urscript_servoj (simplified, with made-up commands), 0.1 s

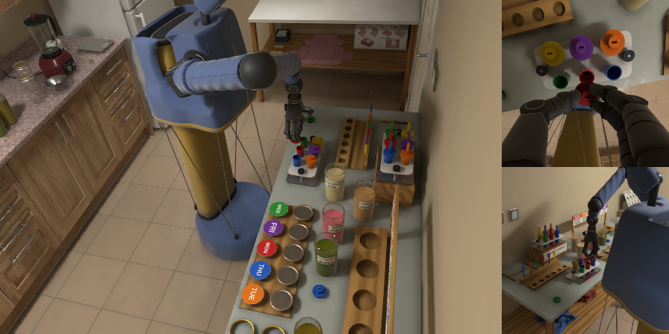R joints 117 22 -116 138 -62 7 -66, 481 -41 179, -1 0 -100, -3 -100 0, 14, tips 0 -19 177, 15 16 177, -15 18 177. Torso joints 698. Base. Camera 1188 -1379 1397, -44 59 -68, 86 50 -11
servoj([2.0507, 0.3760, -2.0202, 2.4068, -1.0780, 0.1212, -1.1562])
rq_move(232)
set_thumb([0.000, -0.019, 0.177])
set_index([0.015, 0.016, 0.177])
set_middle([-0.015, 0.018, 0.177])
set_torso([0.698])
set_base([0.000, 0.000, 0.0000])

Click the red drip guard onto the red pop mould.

servoj([2.0452, 0.3758, -2.0243, 2.3996, -1.0781, 0.1169, -1.1641])
rq_move(254)
set_thumb([0.000, -0.007, 0.172])
set_index([0.015, 0.009, 0.175])
set_middle([-0.015, 0.010, 0.175])
